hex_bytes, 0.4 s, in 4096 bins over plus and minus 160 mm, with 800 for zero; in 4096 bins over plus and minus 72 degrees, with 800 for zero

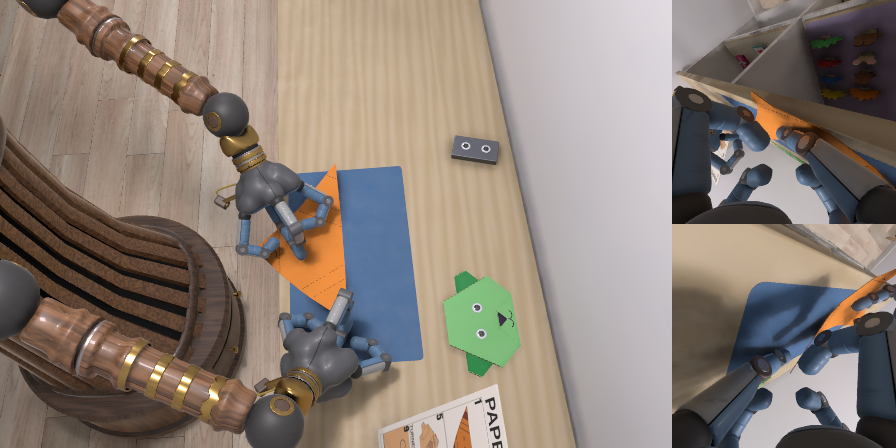R -47 1059 370, 32 62 72, 25 -79 56, 15, tips 0 0 179, 34 0 132, 0 34 132, -34 0 132. L -133 1064 516, 42 62 -67, -33 79 52, 13, tips 0 -1 178, 34 0 132, 0 -34 132, -34 0 132. Base. Camera 1077, -5 88 47, 100 6 0

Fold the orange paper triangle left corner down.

9C19E67E0800800800EC18008008008008008008008008008008008007FC804805800800800EBA800800800800800800800800800800800800800800800
